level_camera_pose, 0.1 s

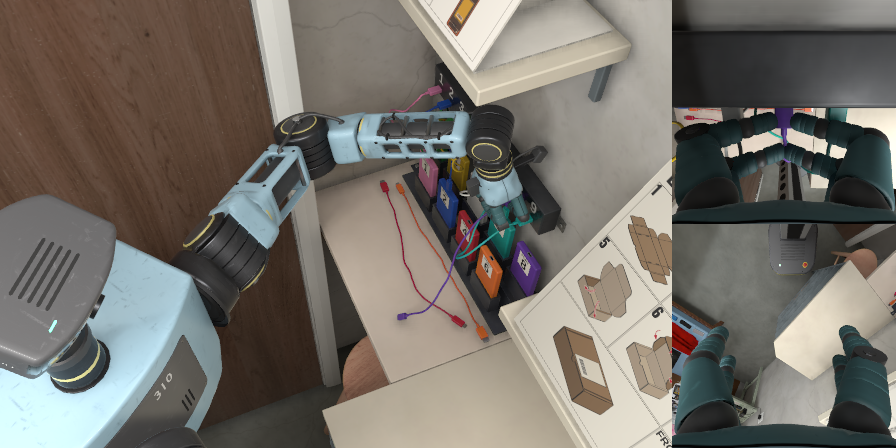R -134 675 120, 0 100 0, 49 0 87, 112, tips 19 -66 131, 19 66 131, -19 66 131, -19 -66 131. L 232 953 729, 21 97 8, 34 1 -94, 9, tips 18 12 107, 19 -13 107, -19 -5 108, -19 6 108. Base. Camera 1240, -5 80 60, 100 6 0
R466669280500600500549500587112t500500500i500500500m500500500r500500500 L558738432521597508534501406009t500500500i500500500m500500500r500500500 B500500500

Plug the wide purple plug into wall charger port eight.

R468669280500600500549500587112 L558738432517598506534500406000t500496497i500508494m500507492r500493492
